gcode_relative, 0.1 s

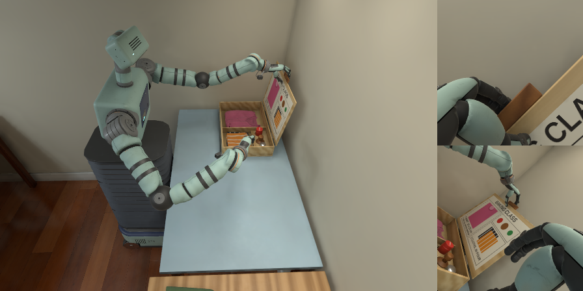R 571 -192 267, 32 49 -81, 44 68 58, 48, tips 12 9 104, 18 69 105, 4 69 106. L 802 224 369, 57 2 -82, -82 -3 -57, 27, tips 13 -21 104, 18 -60 105, 4 -60 105. Base. Camera 409 -979 1042, 3 72 -70, 100 -2 2

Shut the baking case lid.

T1 G91 G1 X0.0 Y0.0 Z0.0 A0.0 B0.0 C0.0 S48.2
T2 G91 G1 X-2.3 Y0.1 Z0.4 A0.0 B0.0 C0.0 S28.9
